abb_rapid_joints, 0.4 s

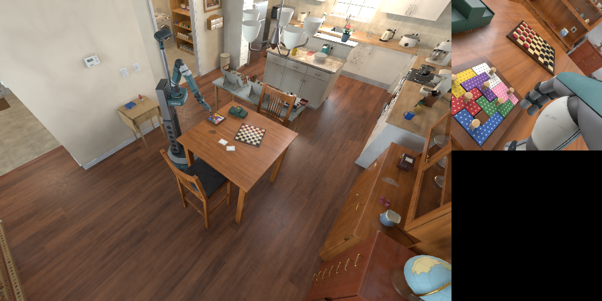R joints 29 15 138 -11 0, 451 -196 127, 2 0 -100, 87 -48 2, 52, tips 15 13 125, 24 80 125, 7 80 126. Torso joints 831. Base. Camera 742 -1996 1535, -3 65 -76, 100 5 1
MoveAbsJ [28.6,15.3,137.7,-11.0,0.4], vmax, fine, tool0;
g_MoveTo 52.3;
Set_thumb [14.9,12.9,124.5];
Set_index [24.0,80.2,125.2];
Set_middle [6.8,80.2,125.6];
Set_torso [831.1];
Set_base [0.0,0.0,0.0];

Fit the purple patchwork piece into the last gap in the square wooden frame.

MoveAbsJ [31.3,13.5,140.1,-10.9,-0.1], vmax, fine, tool0;
Set_thumb [15.0,12.9,124.5];
Set_middle [6.9,80.3,125.5];
